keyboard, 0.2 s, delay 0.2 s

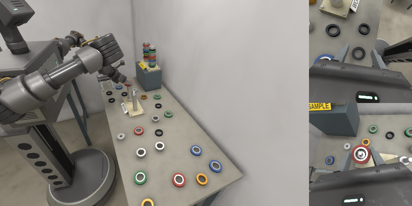R -170 494 853, 52 71 47, 67 0 -74, 56. L -355 619 961, 32 71 -63, -89 0 -45, 66. Base. Camera 667, 1 62 78, 100 -1 0

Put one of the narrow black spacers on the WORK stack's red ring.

R> f27 x9 L> f8
